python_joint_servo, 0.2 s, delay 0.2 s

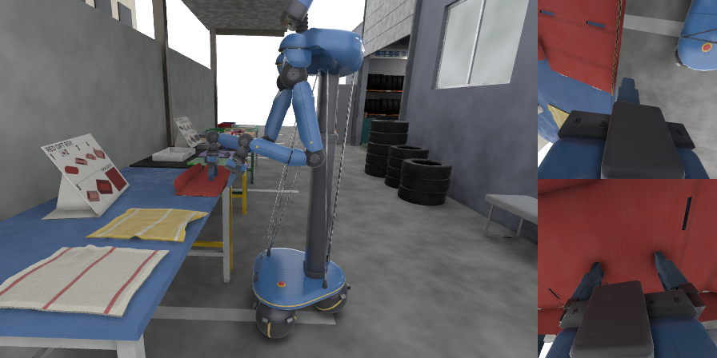R joints -19 11 93 0 -104 22, 481 -76 815, 1 0 -100, -5 -100 0, 94. L joints -6 -24 131 0 -87 -89, 357 187 846, 34 -3 -94, -93 8 -35, 0. Torso joints 681. Base. Camera 195 1505 1232, -2 -97 -26, -100 1 3
right.servo_j([-0.337, 0.197, 1.616, -0.004, -1.807, 0.385])
right.gripper.move(0.094)
left.servo_j([-0.105, -0.412, 2.278, -0.002, -1.514, -1.549])
left.gripper.move(0.000)
torso.move(0.681)
base.move(0.000, 0.000, 0.000)

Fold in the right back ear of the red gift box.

right.servo_j([-0.341, 0.191, 1.592, -0.007, -1.782, 0.383])
left.servo_j([-0.092, -0.230, 2.171, -0.001, -1.714, -1.563])
torso.move(0.680)
